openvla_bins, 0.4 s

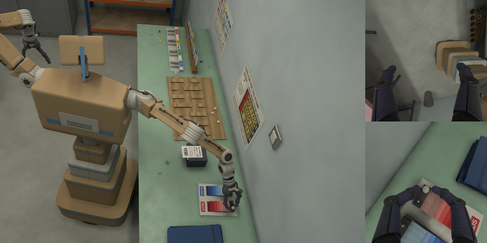R 263 441 1580, 20 92 34, -84 34 -42, 23, tips 0 -20 146, 0 19 146. L -846 -363 1757, -15 60 79, 98 22 2, 126, tips 0 75 146, 0 -74 147. Base. Camera 1528, 15 -60 -79

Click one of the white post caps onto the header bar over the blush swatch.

129 123 121 128 128 128 45 128 129 128 128 128 128 128 128 128 128 128 128 255 128 128 128 128 128 128 128 128 128
